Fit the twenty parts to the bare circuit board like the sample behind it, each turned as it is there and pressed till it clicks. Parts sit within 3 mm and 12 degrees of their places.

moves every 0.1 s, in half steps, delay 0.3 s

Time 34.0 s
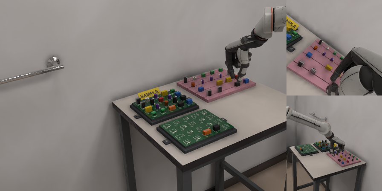C527 R583651574497600503451496587004t522548677i522584678m509562606r486557594l469556585e630559449

R502498500502500500500
hold
R500498498
hold
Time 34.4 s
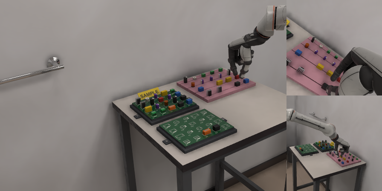C527 R586652581497600504451495587004t522548677i522584678m509562606r486557594l469556585e630562455

hold
R498496498
hold
hold
hold
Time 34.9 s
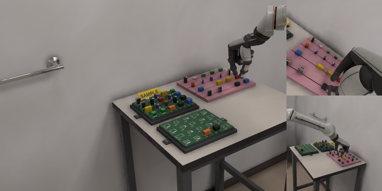C527 R586651581497600504451495587004t522548677i522584678m509562606r486557594l469556585e630562454

R500512496500498500500t500498500i500502500
R500524496
R500532498
R500530500
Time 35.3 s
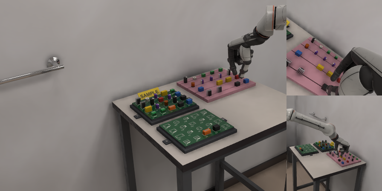C527 R586651581497600504451495587004t522548677i522584678m509562606r486557594l469556585e630562454

R500524498
R502516498
R502506498
hold
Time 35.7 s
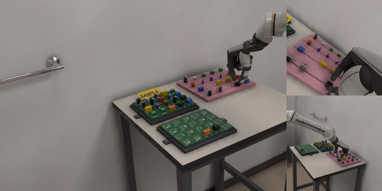C527 R586658581497600504451495587006t521546677i523586678m509562606r486557594l469556585e630563456

R500498498
Rt500503500i500499501
Rt500505500i500497501
Rt500505500i500496500
Rt500505500i501494500
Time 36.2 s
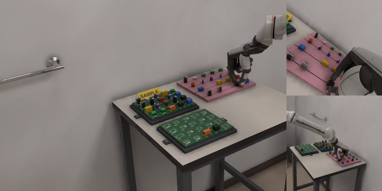C527 R586660581497600504451495587006t521546677i523586678m509562606r486557594l469556585e630564456

Rt500503499i500495499
Rt501509497i502489497m500500497r500500497l501500498
Rt501515495i502484494m500499495r500500496l501501496
Rt502518494i503483493r500500496
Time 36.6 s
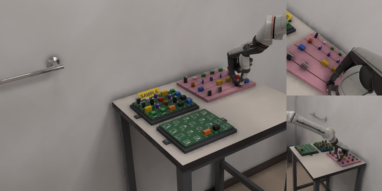C527 R586660581497600504451495587001t522550677i523583679m509562606r486557594l469556585e630564456

Rt502519494i503482493m500500495r500500496l501501496
Ri503483494m500500495r500500496l501501497
Rr500501496l501501497
Rm500500496r500501496l500501497
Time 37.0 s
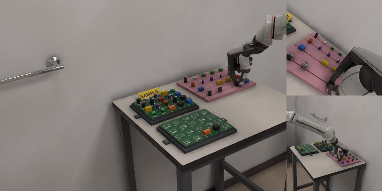C527 R586660581497600504451495587000t522551676i523581678m509561601r486557590l470557581e630564456

Ri503482494m500500496r500501496l500501497
hold
Rm500500496r500501496l500501497
hold
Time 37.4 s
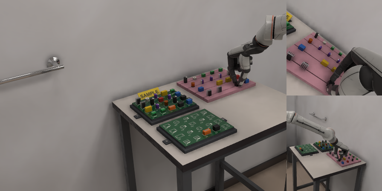C527 R586660581497600504451495587000t522551676i523581678m509562596r486558585l470558577e630564456

R502498500m500501497r500501497l500501497
Rm500502498r499502498
hold
hold
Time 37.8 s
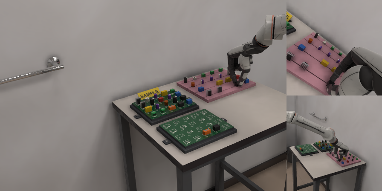C527 R586660581497600504451495587000t522551677i523581678m509562591r486559581l469559573e630564456

R502484498
R500468496
R495450484
R486446469
R471458435
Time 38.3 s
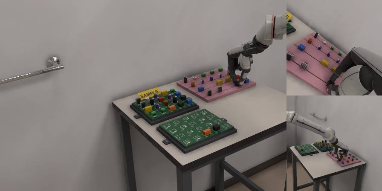C527 R586659581497600504451495587000t522551677i523581678m509564590r485560579l469560572e630564456

R457478406
R453492392500502500500
R451498390
R451500390
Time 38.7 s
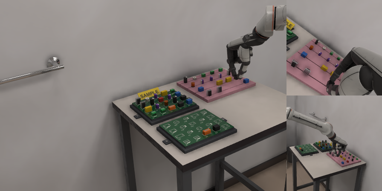C527 R582649574497600504451495587000t522551677i523581678m509564590r485560579l469560572e630559448

R451500392498502498500
R451498392
R451498388
R453500392
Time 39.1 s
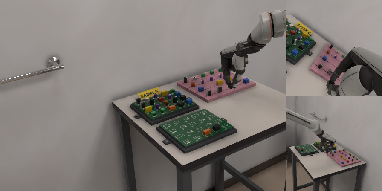C527 R571648551497600505452494587000t522551677i523581678m509564590r485560579l469560572e631551431

R451500392496502500500
R455502404
R464506418
R475520443
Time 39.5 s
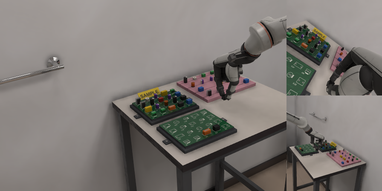C527 R560648528497600506453494588000t522551677i523581678m509564590r485560579l469560572e635548417

R484532465
R493534484498500500500
R498524496
R500512500
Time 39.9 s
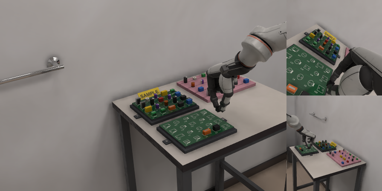C527 R552650510497600505454494589000t522551677i523581678m509564590r485560579l469560572e638547410

R502502500
hold
hold
hold
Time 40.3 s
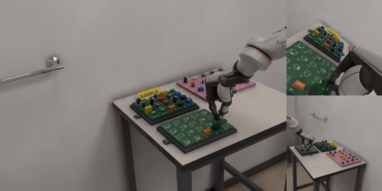C527 R551656508498600505454495589000t522551677i523581678m509564590r485560579l469560572e637548412

hold
hold
R502498502
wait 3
R502500498
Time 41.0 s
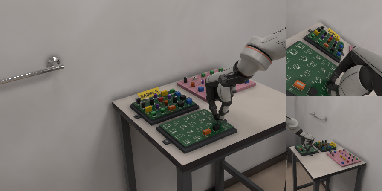C527 R551656509497600504454495589000t522551677i523581678m509564590r485560579l469560572e637548411

R502500498500498498500
R502502498t503519494i502483494m500500499r500501500
R500502500
R502504500
R502504500
R502506500
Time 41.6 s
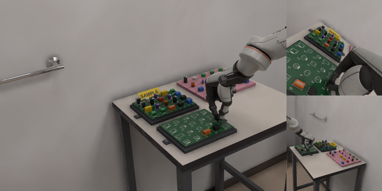C527 R551656508498600504453495588000t522551677i523581678m509564590r485560579l469560572e636548412

R502506500
hold
hold
hold
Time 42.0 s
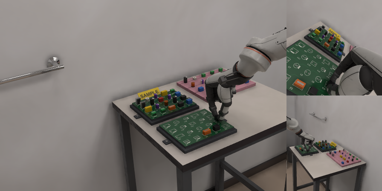C527 R551657509498600504453495588000t522551677i523581678m509564589r486561580l469560572e636548412

Rt504530488i505472488m500500501r500500501l501499501
R502500500t507545479i509458478
R502504500t507547477i509455476
R502508500t507547477r500500499
R502512498m500500499
R504518498
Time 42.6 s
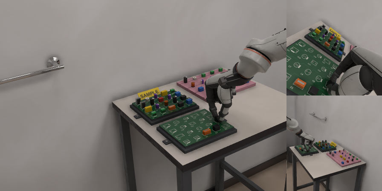C527 R551658508498600504453496588000t522552676i523581678m509564590r486561580l469559573e636548412

R504522496i509454475r499501499l500501500
R504526496t505546478
R506530496
R506534496
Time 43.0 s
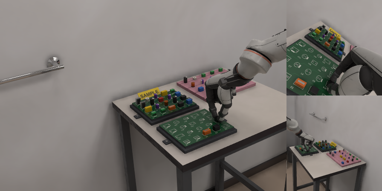C527 R551658508498600505453495588000t522553676i523581678m509564589r486560580l469559573e636548412

R506536496
R506534496
R506524498
R504514500
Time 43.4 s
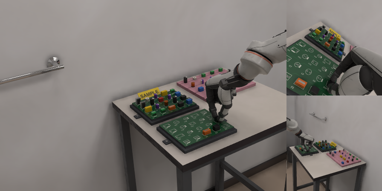C527 R551658508497600506453494588000t521553676i523581678m509564589r485561580l469560572e636548412

R502504502
R502496502
R502494502
hold
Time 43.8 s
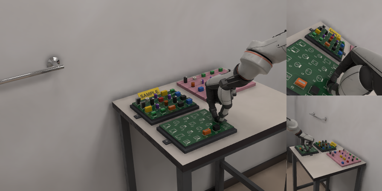C527 R551658508498600505453494588000t521553676i523581678m509564589r485561580l469560572e636548412

hold
R502498502t504536485i507464483
Rt501513496i502487496
Rt500499500i500501500
R502500502i500502500
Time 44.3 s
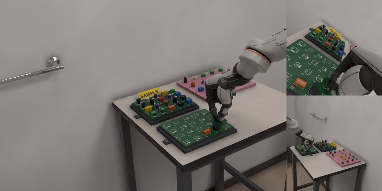C527 R551658508498600504453496588000t521552676i523581678m509564589r485561580l469560572e636548412

Rt500499500i500502500
Rt500499500i500502500
Rt500498499i500503499
R502496500i500502500
R502480500
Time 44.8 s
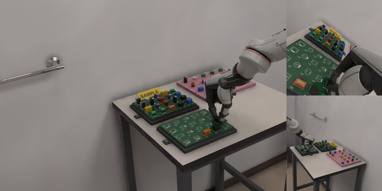C527 R551658509498600504453496588003t522549677i523584678m509564589r485561580l469560572e636548412

R504462506m500499502r500499502l500499502
R520462531t500500501m500500503r501500505l499500504
R537474560m500498510r501497508l500498505
R550486588m500499506r501499504l501497508
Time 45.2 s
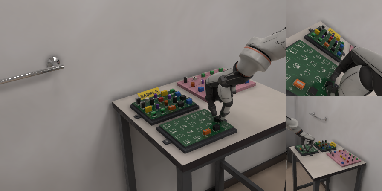C527 R551655509498600504453495588006t522547676i523586678m509564589r485561580l469560572e636548412

R559494603500498500500t500501500i499499500m499499510r500496506l502497505
R563500609m499500507r500497505l501499503
R563500609m499500507l501500502
R563498609502500502500r500500503l501500502
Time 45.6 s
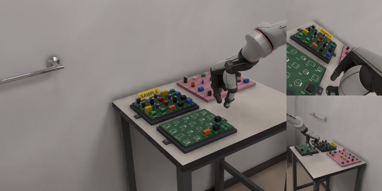C527 R559650523498600504453496588005t522547677i523586679m510562597r486559587l469557580e636548414

R563498609m500500502l501500502
R565498609r499501502l500500502
R563500607504500500500l500499502
R563498609
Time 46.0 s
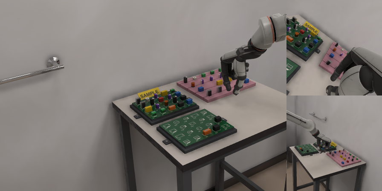C527 R573650547497600503452496587004t522548677i522585679m509562605r486556592l470556583e632550427

R561498603502500500500
R555498594
R546500578
R533502558504500500500
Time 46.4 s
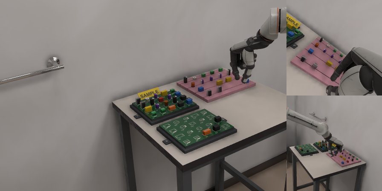C527 R587650571497600503451496587004t522548677i522585679m509562605r486557594l469555585e632556443

R522502537
R511502516
R502500504502500500500
hold
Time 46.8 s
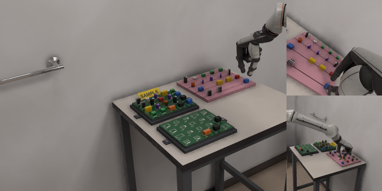C527 R596651586497600503451496587004t522548677i522585679m509562605r486557594l469555585e633564457

hold
hold
hold
R500496496
